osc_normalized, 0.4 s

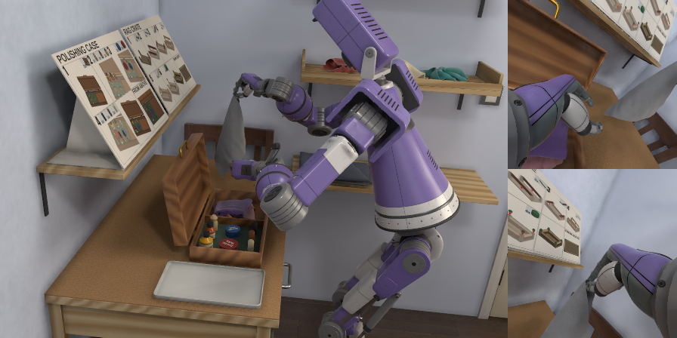R 582 -146 359, 68 -22 -70, 58 -44 69, 0, tips 16 39 124, 17 53 125, 7 45 63, -10 43 56. L 469 23 155, 34 -84 -43, -93 -37 0, 23, tips 15 -20 124, 15 -74 125, 6 -43 74, -10 -40 66. Base. Camera -147 1474 826, 34 -85 -39, -92 -39 5

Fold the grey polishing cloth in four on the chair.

[0.023, -0.025, 0.000, -0.297, 0.034, -0.028, 1.00, 0.000, 0.000, 0.000, 0.000, 0.000, 0.000, 0.000, 0.000, 0.000, 0.000, 0.000, 0.000, 0.000, 0.000, 0.000, 0.000, 0.000, 0.000, 0.52, 0.000, 0.000, 0.000, 0.000, 0.000, 0.000, 0.000, 0.000, 0.000, 0.000, 0.000, 0.000, 0.000, 0.000, 0.000]
